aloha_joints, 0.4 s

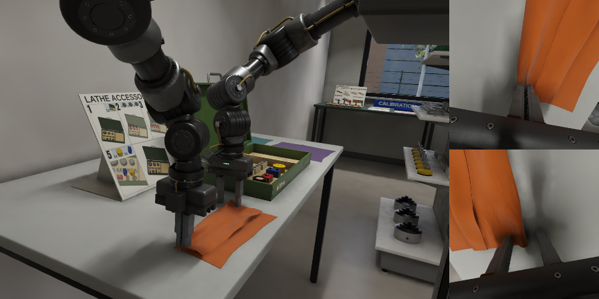R joints 62 11 -113 78 -58 -19 66, 424 -111 14, -4 0 -100, 100 2 -4, 40. L joints 64 15 -119 88 -53 -24 73, 400 138 15, 0 0 -100, -100 -2 0, 3. Torso joints 946. Base. Camera 67 647 348, 44 -87 -23, -88 -46 7
[1.116, 0.263, -2.078, 1.533, -0.921, -0.416, 1.266, 0.03, 1.084, 0.193, -1.973, 1.361, -1.007, -0.330, 1.147, 0.37, 0.946, 0.000, 0.000, 0.000]

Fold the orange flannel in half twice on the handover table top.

[1.113, 0.263, -2.081, 1.526, -0.917, -0.415, 1.260, 0.00, 1.113, 0.202, -1.985, 1.422, -1.016, -0.337, 1.196, 0.37, 0.945, 0.000, 0.000, 0.000]
